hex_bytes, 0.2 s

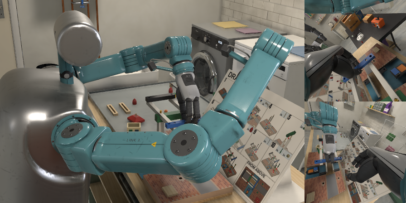R 215 381 903, -35 93 15, 39 0 92, 32, tips 15 23 124, 21 70 125, 4 70 125. L 107 489 1008, 1 100 -1, -37 2 93, 10, tips 15 -34 124, 20 -59 125, 4 -59 125. Base. Camera 673, 0 39 92, 100 -1 0

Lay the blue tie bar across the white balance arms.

800800800800800800AB08008008008008008008008008007F27FB80480080081CFFF7F683D8188037E380B8027F380D800800800
